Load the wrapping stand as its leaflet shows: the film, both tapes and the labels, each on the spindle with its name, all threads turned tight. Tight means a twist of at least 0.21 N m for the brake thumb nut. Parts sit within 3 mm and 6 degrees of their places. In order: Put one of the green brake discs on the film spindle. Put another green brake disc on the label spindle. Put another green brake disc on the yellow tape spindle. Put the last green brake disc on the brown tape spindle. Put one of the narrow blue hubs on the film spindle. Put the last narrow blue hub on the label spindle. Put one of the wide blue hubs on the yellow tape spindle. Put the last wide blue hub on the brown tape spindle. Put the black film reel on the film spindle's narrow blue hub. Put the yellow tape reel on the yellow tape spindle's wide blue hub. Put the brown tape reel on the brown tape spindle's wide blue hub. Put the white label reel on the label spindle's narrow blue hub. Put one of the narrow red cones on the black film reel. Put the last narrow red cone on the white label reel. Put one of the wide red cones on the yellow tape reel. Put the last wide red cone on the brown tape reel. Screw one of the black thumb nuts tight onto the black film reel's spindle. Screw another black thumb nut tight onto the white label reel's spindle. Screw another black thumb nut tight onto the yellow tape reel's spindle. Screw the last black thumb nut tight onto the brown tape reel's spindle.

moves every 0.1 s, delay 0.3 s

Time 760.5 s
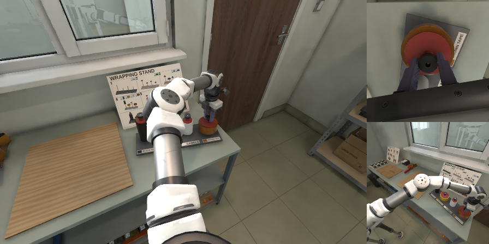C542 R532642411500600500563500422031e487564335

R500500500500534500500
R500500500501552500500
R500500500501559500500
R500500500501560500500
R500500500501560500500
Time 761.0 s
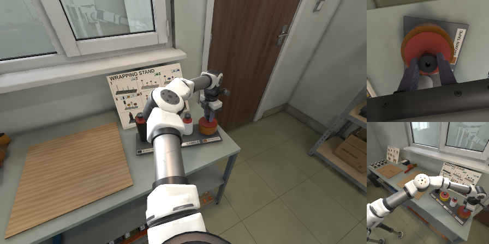C542 R532642411500600500537500407030e487565335

R499500500502559500500
R499500500502559500500
R499500500502560500500
R500500500502560500500
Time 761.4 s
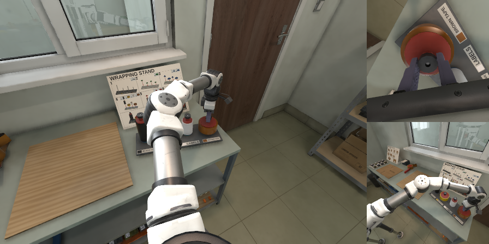C542 R532642411500600499457499410030e486568335

R500500500502560499500
R499500500501559499500
R499500500501559499500
R499500500501559499500
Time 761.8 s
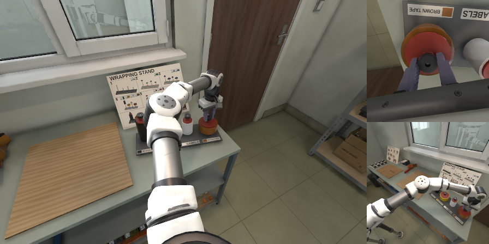C542 R532642411499600500405499470030e486569335

R499500500501560499500
R499500500501560500500
R499500500501560500500
R499500500501559500500
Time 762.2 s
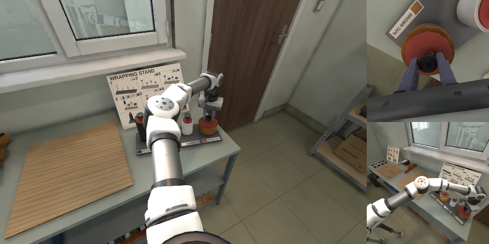C542 R532642411500600500413500549030e485571335

R499500500501559500500
R499500500501559500500
R499500500501560500500
R499500500502560500500
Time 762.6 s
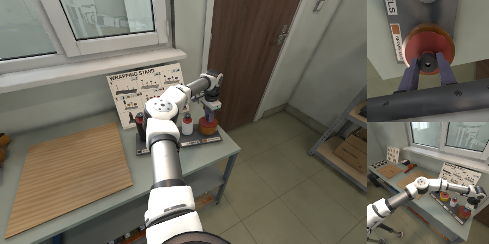C542 R532642411500600500476500597030e484573335

R499500500502560500500
R499500500502559500500
R499500500502559501500
R499500500502560500500
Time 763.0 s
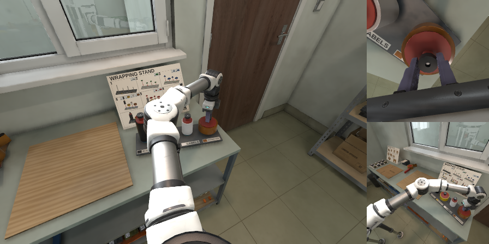C542 R532642411501600499555500583030e484574335

R499500500501560500500
R499500500501560500500
R499500500501547500500
R499500500501525500500
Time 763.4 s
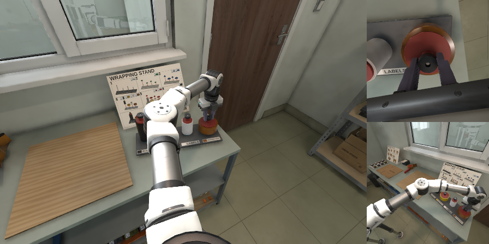C542 R532642411500600500599500516030e484575335

hold
R499500500500501500500
hold
hold
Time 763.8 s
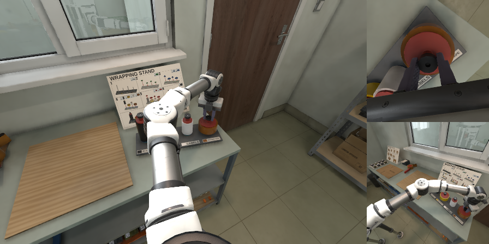C542 R532642411500600500593500464030e484576335

R499500500500499500511
hold
hold
hold
R500500500500496500500
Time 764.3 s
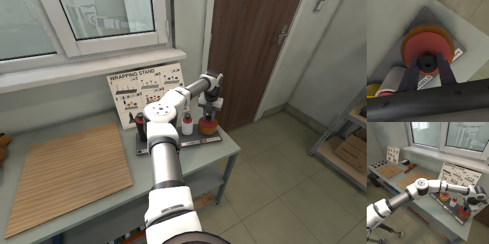C542 R532642411500600500593500463030e484576335

R500500500500477500500
R500500500499456500500
R500500500499443499500
R500500500499441500500
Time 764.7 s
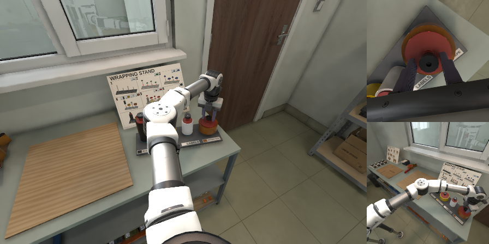C542 R532642411500600500595500467041e484576335

R500500500499441500500
R501500500499441500500
R500500500499440500500
R500500500499440500500e501493499
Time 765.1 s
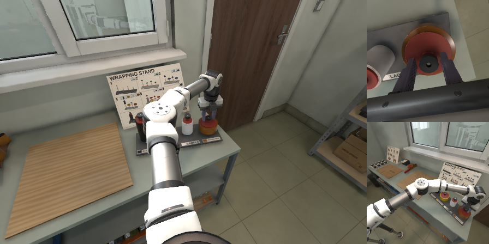C542 R532642411500600500591500542041e484575335

R500500500500440500500
R501499500500441500500
R500499499499441499500
R500500500499441499500
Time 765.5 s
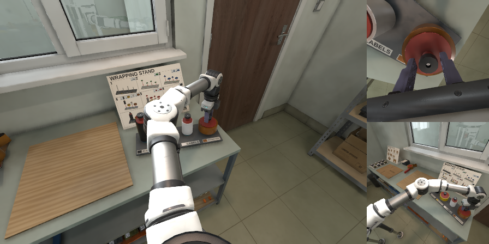C542 R532642411500600499531501595041e485572335

R500501500499440500500
R501500500499440500500
R500499500499440500500
R499500500499441500500
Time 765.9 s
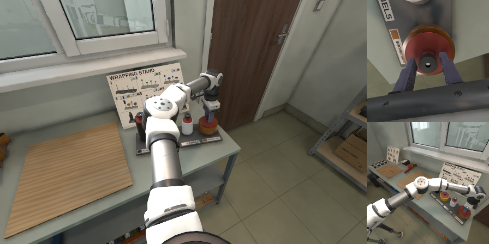C542 R532641411500600500452500588041e485571335

R500500500499441500500
R500500500499441500500
R500500500499440500500
R500500500499440500500
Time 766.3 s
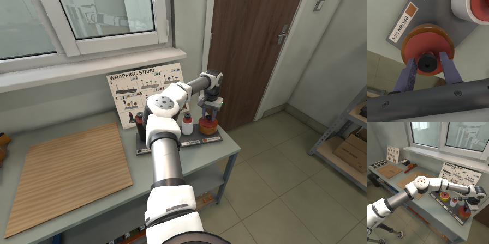C542 R532641411500600499403500524041e485569335

R500500500500440500500
R500500500499441500500
R500500500499441500500
R501500501499441500500
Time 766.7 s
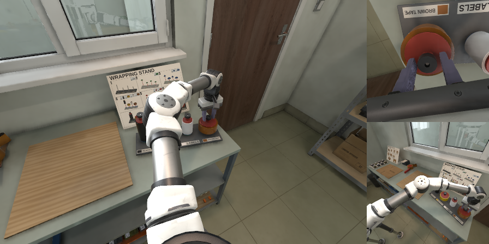C542 R532641411500600500416500445041e486567335

R500500500499440500500
R500500500499440500500
R500500499499440500500
R501500500499445500500
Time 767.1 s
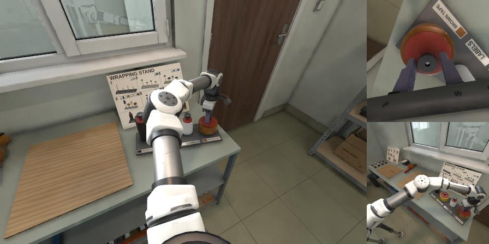C542 R532641411500600500483500401041e487565335

R500500500500464500500
R500500500500485500500
hold
R500500500500500500492
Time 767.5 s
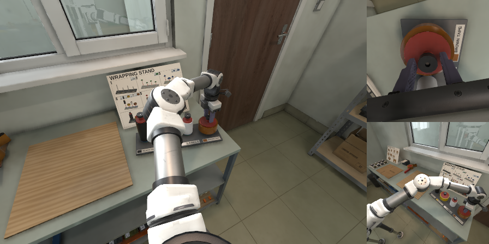C542 R532641411500600500558500418041e488563335

R500500500500500500500
hold
hold
R500500500500500500492
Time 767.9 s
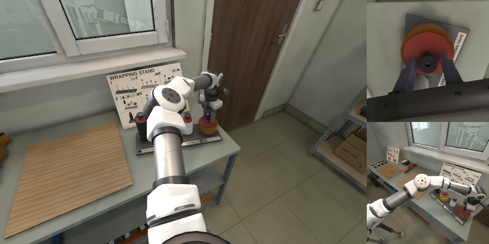C542 R532641411500600500562500422041e488563335

hold
R500500500500504500500
R500500500500523500500
R500500500500544500492
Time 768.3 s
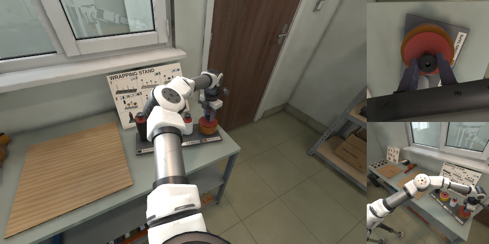C542 R532641411500600500563500422031e488563335

R500500500501557500500
R500500500501559500500
R500500500501559500500
R500500500502559500500
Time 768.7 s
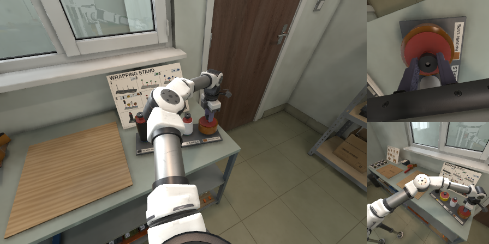C542 R532641411500600499518499402031e487565335

R500500500502560500500
R500500500502560500500
R500500500501560499500
R500500500501560499500
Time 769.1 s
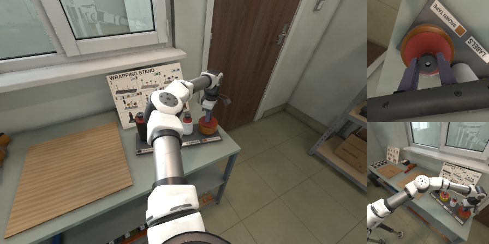C542 R532641411500600499440499420031e486567335

R499500500501560499500
R499500500501559499500
R499500500501559499500
R499500500501559499500
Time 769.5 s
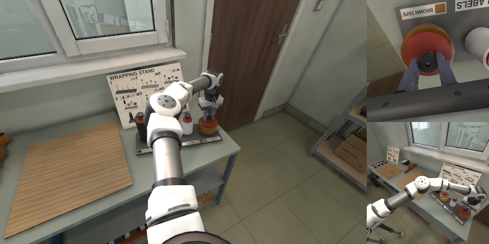C542 R532641411499600499401499490031e486569335

R499500500501560499500
R499500500501560500500
R499500500501560500500
R499500500501559500500
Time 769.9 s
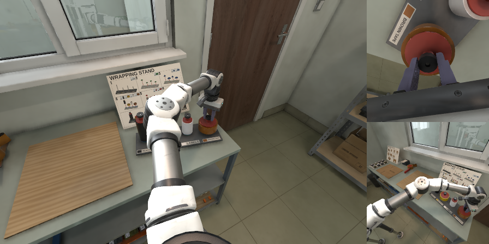C542 R532641411500600500425500566031e485571335

R499500500501559500500
R499500500502559500500
R499500500502560500500
R499500500502560500500
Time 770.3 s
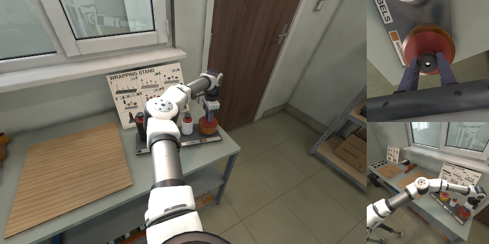C542 R532641411500600499497501600031e485573335

R499500500501560500500
R499500500501559500500
R499500500502559500500
R499500500502560500500
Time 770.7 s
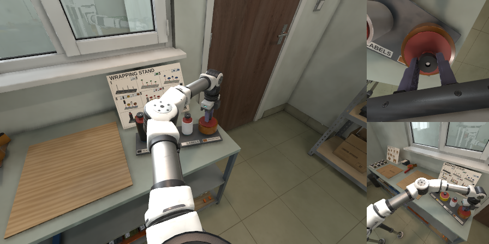C542 R532642411500600499571501570031e484574335

R499500500501560499500
R499500500501556500500
R499500500501536500500
R499500500500515500500
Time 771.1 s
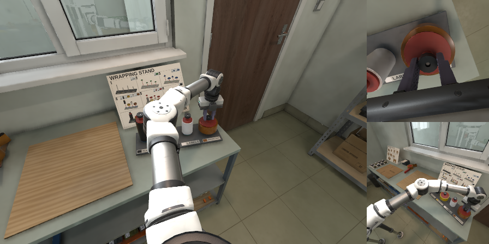C542 R532642411500600500600500495031e484575335

R499500500500503500500
hold
hold
R499500500500499500510
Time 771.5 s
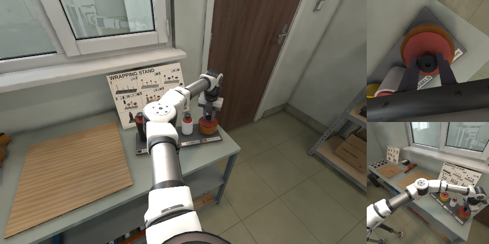C542 R532642411500600500593500463031e484575335

hold
hold
hold
hold
hold
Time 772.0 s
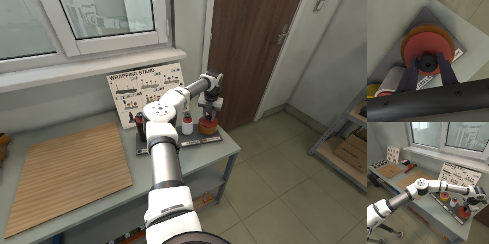C542 R532642411500600500593500464041e484575335

R500500500500488500500
R500500500499466500500
R500500500499448500500
R500500500499442500500
R500500500499441500500
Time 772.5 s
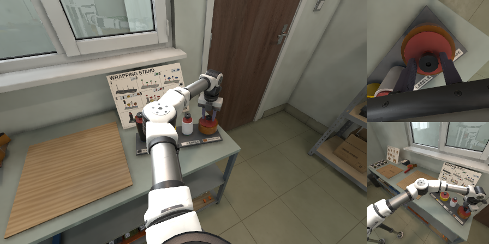C542 R532642411500600500596500474041e484575335

R500500500499440499500
R501500500499440499500
R500500500499441500500
R500500500499441500500
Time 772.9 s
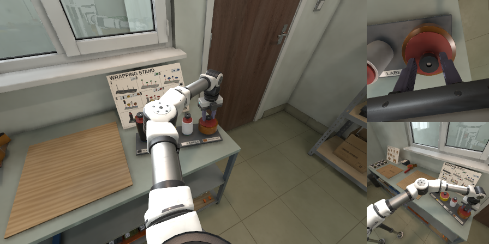C542 R532642411500600500586501551041e484574335

R500500500499440500500
R500500500499440500500e501494500
R501500500499440500500
R500500500500441500500
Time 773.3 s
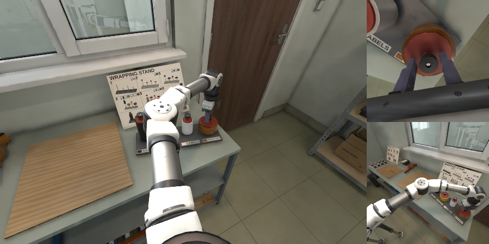C542 R532642411500600499521500598041e484573335

R500501500500441500500
R500500500499441500500
R500500500499440500500
R500499500499440500500
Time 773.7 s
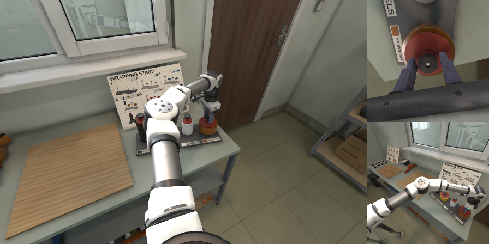C542 R532643411500600500443500582041e484572335

R500499500499440500500
R500500500499441500500
R500500500499441500500
R500500500499441500500
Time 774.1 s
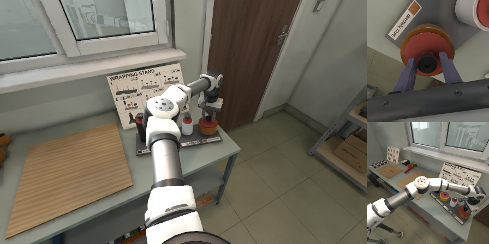C542 R532643411500600500401500514041e485571335

R500500500500440500500
R500500500500440500500
R500500500499440500500
R500500500499441500500
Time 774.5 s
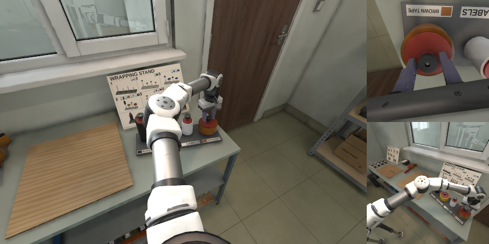C542 R532643411500600499422499437041e486569335

R501500500499441500500
R501500500499441500500
R500500500499440499500
R500500500499453500500
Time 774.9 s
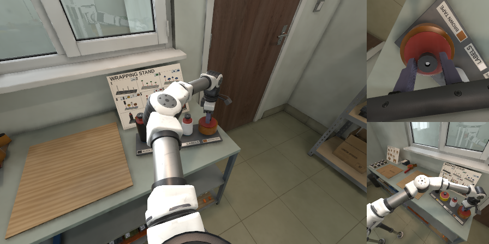C542 R532643411500600500493500400041e486567335

R499500500500475500500
R501500500500492500500
hold
R500500500500500500492
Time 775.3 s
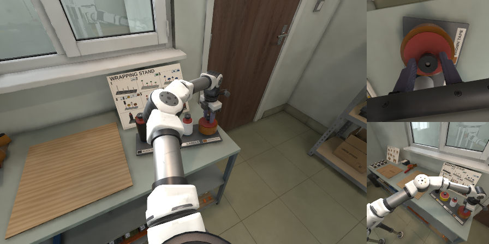C542 R532643411500600500560500420041e487565335

hold
hold
hold
R500500500500500500492
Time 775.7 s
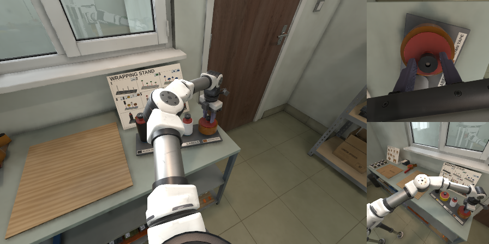C542 R532643411500600500563500422041e487565335

hold
R500500500500500500492
hold
R500500500500513500500
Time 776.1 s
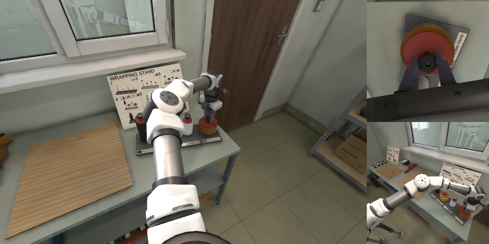C542 R532643411500600500563500422029e487565335

R500500500500535500500
R500500500501552500500
R500500500501559500500
R500500500501560500500
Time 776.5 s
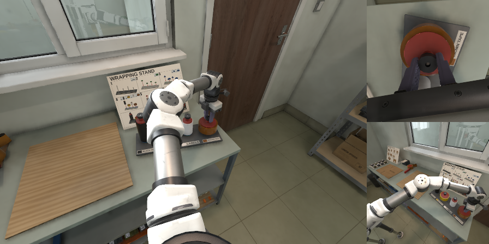C542 R532643411500600500546500411029e487566335

R500500500502560500500
R500500500502560500500
R500500500502560499500
R500500500502560499500
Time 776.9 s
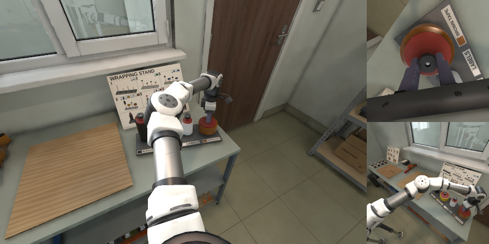C542 R532643411500600499466499406029e486568335

R500500500502560499500
R500500500502561499500
R499500500501561499500
R499500500501560499500
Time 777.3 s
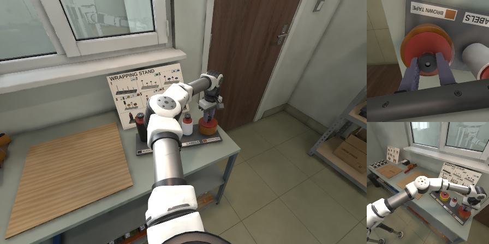C542 R532643411499600499408499461029e486570335

R499500500501560499500
R499500500501560499500
R499500500501560499500
R499500500501560499500
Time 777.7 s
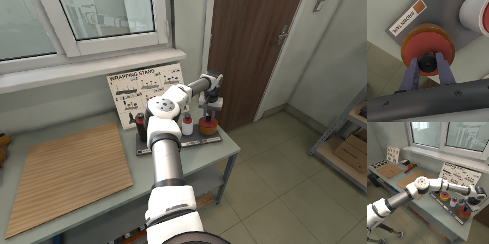C542 R532643411499600499409500542029e485572335

R499500500501560500500
R499500500502560500500
R499500500502560500500
R499500500502560500500
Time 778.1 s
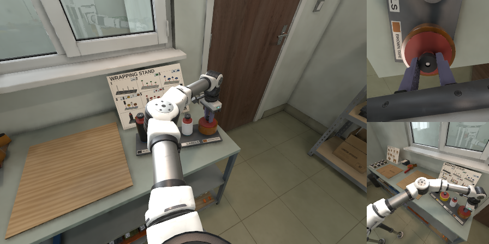C542 R532643411500600499470501595029e485573335

R499500500502560500500
R499500500502561500500
R499500500502561500500
R499500500501561500500
